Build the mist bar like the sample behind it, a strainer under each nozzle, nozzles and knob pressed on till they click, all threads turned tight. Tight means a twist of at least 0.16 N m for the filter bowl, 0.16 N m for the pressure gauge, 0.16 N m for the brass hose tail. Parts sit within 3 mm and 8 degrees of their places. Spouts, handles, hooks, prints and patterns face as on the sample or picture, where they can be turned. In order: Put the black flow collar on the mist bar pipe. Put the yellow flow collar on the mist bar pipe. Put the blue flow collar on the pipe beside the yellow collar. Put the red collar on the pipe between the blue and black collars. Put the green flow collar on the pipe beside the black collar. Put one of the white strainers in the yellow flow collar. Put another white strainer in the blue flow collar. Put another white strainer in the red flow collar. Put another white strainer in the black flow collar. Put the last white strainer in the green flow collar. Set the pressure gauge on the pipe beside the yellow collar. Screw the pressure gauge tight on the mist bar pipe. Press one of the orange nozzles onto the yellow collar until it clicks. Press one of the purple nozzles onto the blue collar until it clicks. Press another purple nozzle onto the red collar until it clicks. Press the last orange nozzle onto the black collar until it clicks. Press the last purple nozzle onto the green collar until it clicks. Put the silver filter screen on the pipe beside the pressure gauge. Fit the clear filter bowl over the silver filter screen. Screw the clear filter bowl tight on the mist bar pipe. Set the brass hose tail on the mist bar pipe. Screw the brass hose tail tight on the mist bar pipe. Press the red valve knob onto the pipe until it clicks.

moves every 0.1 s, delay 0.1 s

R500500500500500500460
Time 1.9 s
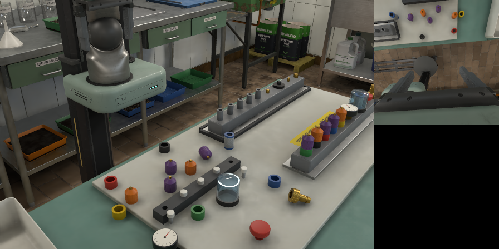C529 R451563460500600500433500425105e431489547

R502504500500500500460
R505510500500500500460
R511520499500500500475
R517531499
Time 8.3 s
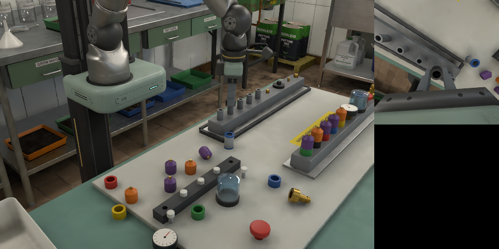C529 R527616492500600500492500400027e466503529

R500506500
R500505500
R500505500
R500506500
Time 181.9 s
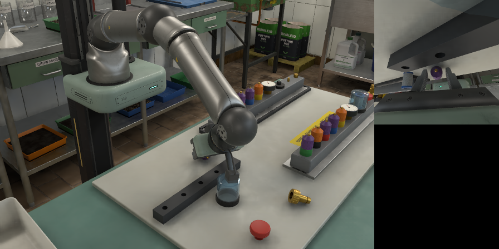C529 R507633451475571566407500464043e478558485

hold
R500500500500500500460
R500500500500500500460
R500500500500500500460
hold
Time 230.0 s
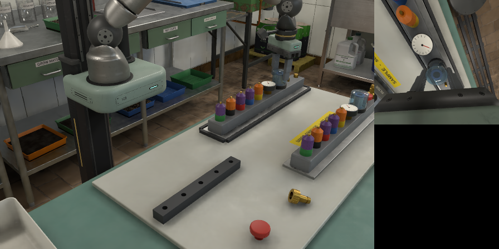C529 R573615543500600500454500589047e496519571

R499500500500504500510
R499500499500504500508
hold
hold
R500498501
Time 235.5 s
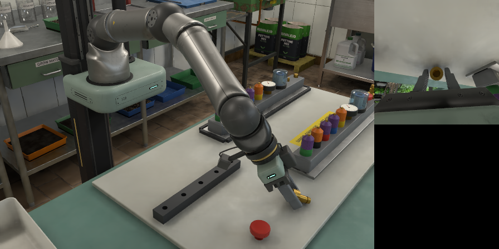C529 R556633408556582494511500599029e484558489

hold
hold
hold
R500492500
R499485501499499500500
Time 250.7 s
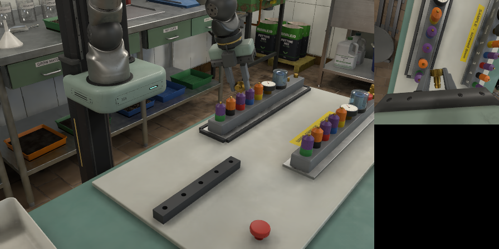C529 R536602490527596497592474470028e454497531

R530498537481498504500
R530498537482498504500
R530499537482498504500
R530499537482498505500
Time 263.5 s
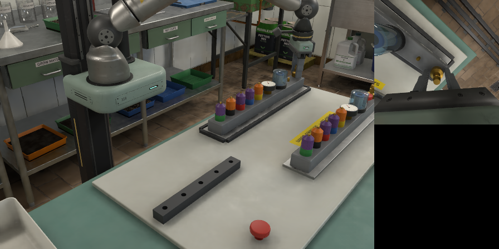C529 R592622565500600500482500598038e507536578

R500500501500450500500
R500500500500448500500
R500500500500448500500
R500500500500448500500
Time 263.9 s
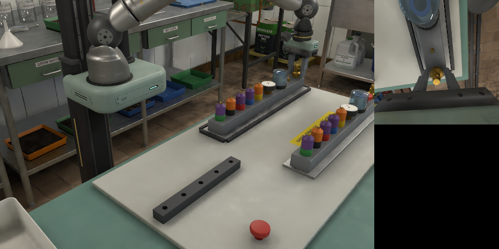C529 R592622565500600499418500557038e507534573

R500500500500448500500
R500500500501448501500
R500500500500448501500
R500501500500448500500
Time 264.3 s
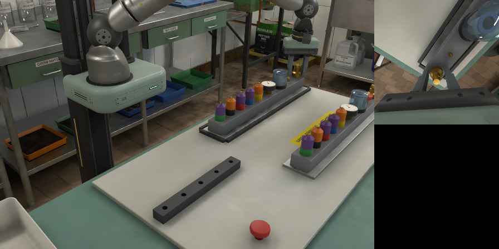C529 R593622565500600499402500481038e507534568

R500500501500448500500
R500500499500448500500
R500500500501448500500
R500500500501448500500
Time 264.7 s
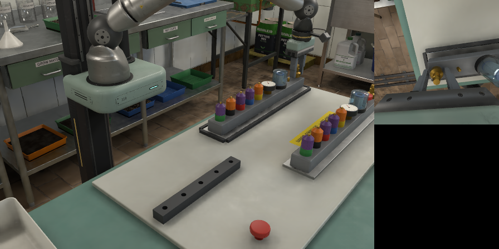C529 R593622565500600500454500411038e507533562

R500500500500448500500
R500500500500449500500
R500500500500448500500
R500501500500448500500
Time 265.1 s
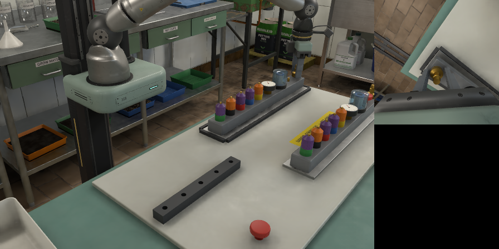C529 R593622565501600500521500402038e507533557

R500501500500448500500
R500500500500448500500
R500500500500448500500
R500500500500448500500
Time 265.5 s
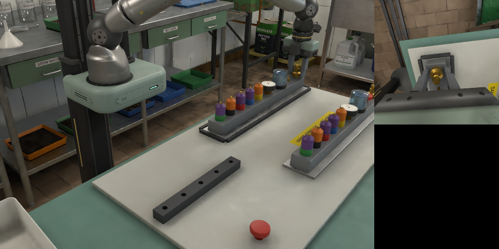C529 R593622565500600500585500447038e508535551

R500500500500448500500
R500500500500448500500
R500500500500448500500
R500500500500448500500
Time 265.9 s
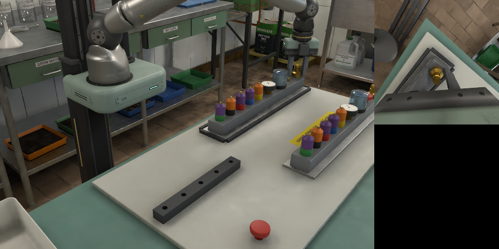C529 R593622565500600500594500534038e508537547

R500500500500449500500
R500500500500448500500
R500500500501448500500
R500500500501448500500
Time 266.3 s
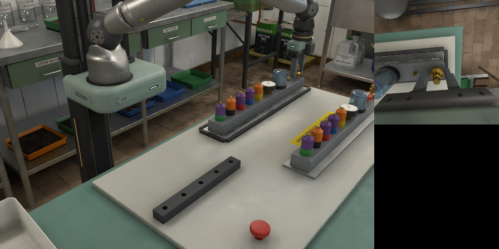C529 R593622565500600500542500591038e509539542

R500500500500448500500
R500500500500452500500
R500500500500471500500
R500500500500490500500
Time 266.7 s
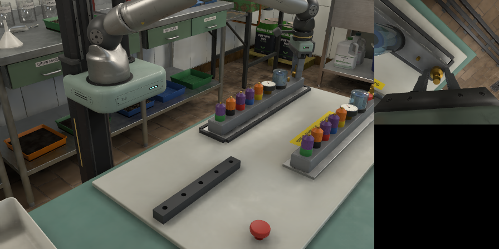C529 R593622565499600500488500599038e509542539

hold
hold
R500500500500500500462
hold
hold
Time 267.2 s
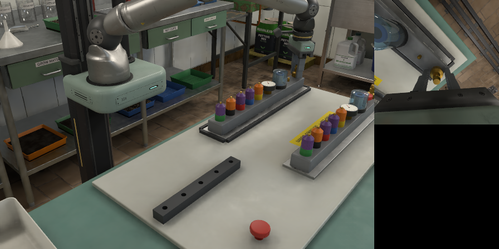C529 R593622565499600500486500599029e509542539

hold
R500500500500504500500
R500500500500523500500
R500500500500542500500
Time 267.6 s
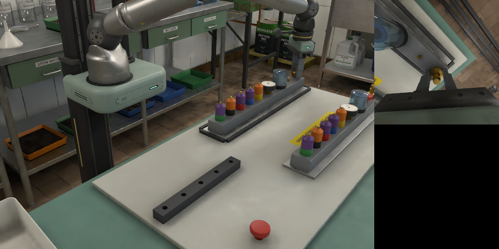C529 R593622565499600500493500600029e509541540

R500500500500550500500
R500500500500552500500
R500500500500552500500
R500500500500552500500
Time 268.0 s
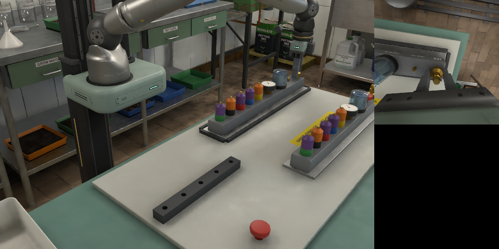C529 R593622565500600501564500577029e509538544

R500500500500552500500
R500500500500552500500
R500500500499552500500
R500500500499552500500
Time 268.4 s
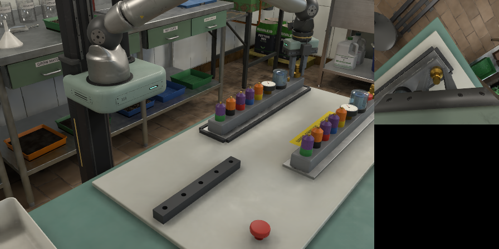C529 R593622565500600501600500498029e508536549

R500500500500552500500
R500500500500552500500
R500500500500552500500
R500500500500552500500
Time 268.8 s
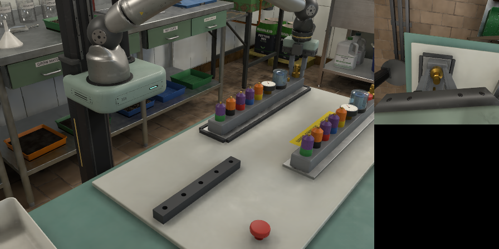C529 R593622565501600500568500427029e508534554

R500500500500552500500
R500500500500552500500
R500500500500552501500
R500500500500552500500
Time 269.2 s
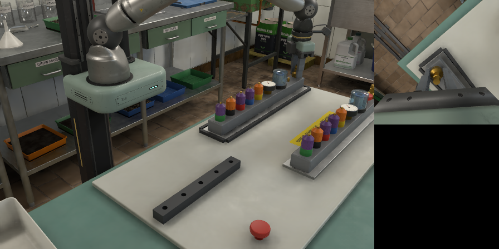C529 R593622565500600500495500400029e507533559

R500500500500551500500
R500500500500552500500
R500500500500552500500
R500500500500552500500
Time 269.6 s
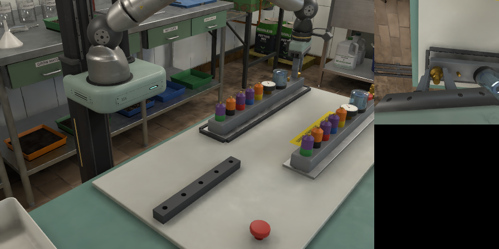C529 R593623565500600500425500434029e507533565

R500500500500552500500
R500500500500552500500
R500500500500552500500
R500500500500552500500
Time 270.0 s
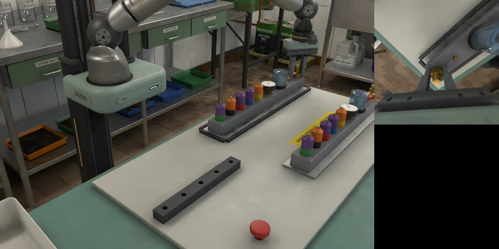C529 R593623565500600500400500507029e507534570

R500500500500552500500
R500500500500552500500
R500500500500552501500
R500500500500552500500
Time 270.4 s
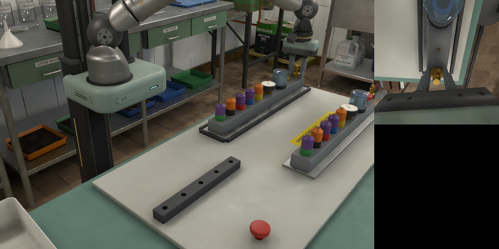C529 R593623565500600500436500577029e507535575

R500500500500551500500
R500500500500548500500
R500500500500530500500
R500500500500510500500
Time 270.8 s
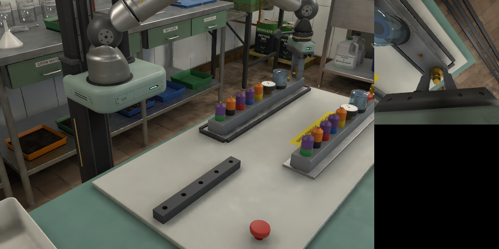C529 R593623565500600500493500600029e508537579

hold
hold
R500500500500500500510
hold
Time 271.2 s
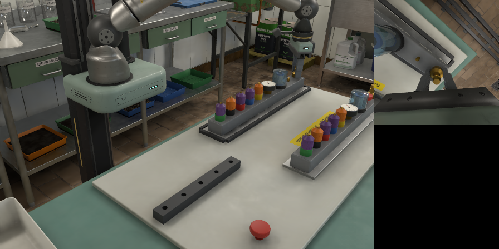C529 R593623565500600500497500600039e508537579

hold
hold
R500500500500488500500
R500500500500467500500
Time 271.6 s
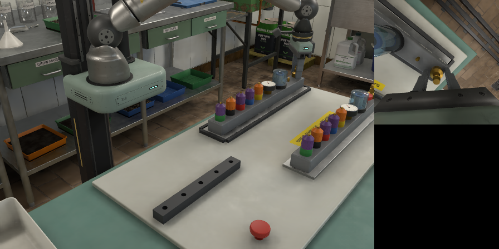C529 R593623565500600500482500598039e508537579

R500499500500453500500
R500499500500448500500
R500500500500448500500
R500501500500448500500
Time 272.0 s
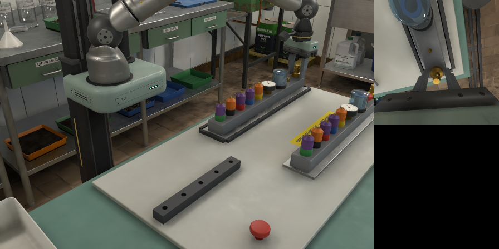C529 R593623565500600500424500565039e507535574

R500500500500448500500
R500500499500448501500
R500500500500448501500
R500500500501448500500
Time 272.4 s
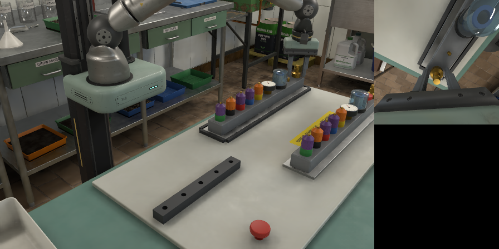C529 R593623565500600499402500481039e508534569

R500500500501448500500
R500500500500448500500
R500500501500448500500
R499500500500448500500
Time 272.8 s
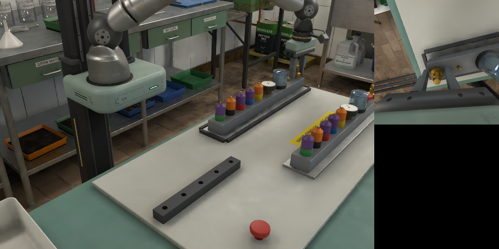C529 R593623565500600500437500422039e507533563

R500501499500448500500
R500500500500448500500
R500500500500449500500
R500500500500448500500
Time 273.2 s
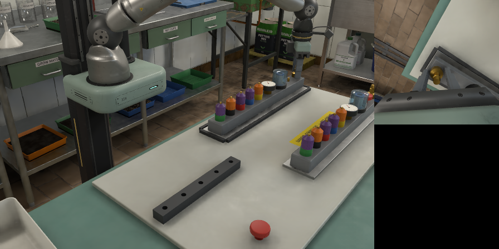C529 R593623565501600500522500402039e507533558

R500500500500448500500
R500500500500448500500
R500500500500448500500
R500500500500448500500
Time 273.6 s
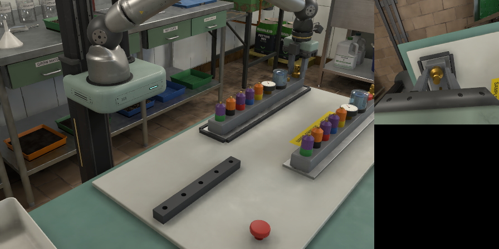C529 R593623565500600500585500448039e508534552

R500500500500448500500
R500500500500449500500
R500500500500448500500
R500500500500448500500
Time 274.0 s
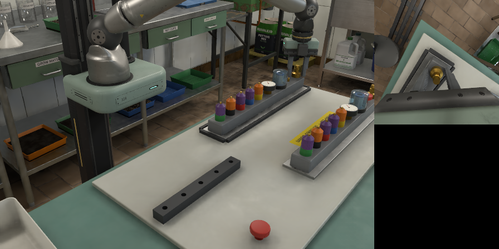C529 R593623565500600500597500524039e508536547

R500500500500448500500
R500500500500448500500
R500501500500448500500
R500501500500448500500
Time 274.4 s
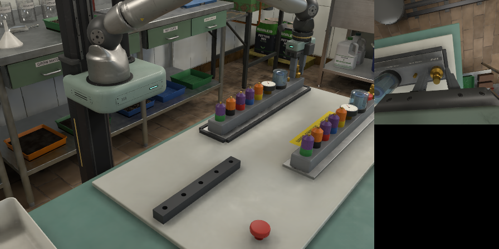C529 R593623565500600500550500587039e509539542

R500500500500449500500
R500500500500448500500
R500500500500460500500
R500500500501481500500
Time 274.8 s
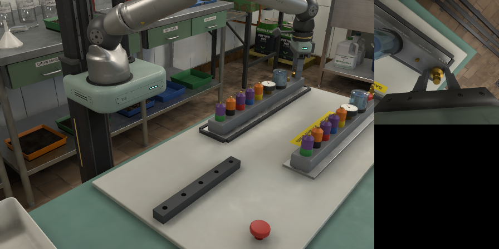C529 R593623565500600500490500600039e509541539

hold
R500500500
hold
R500500500500501500461
hold
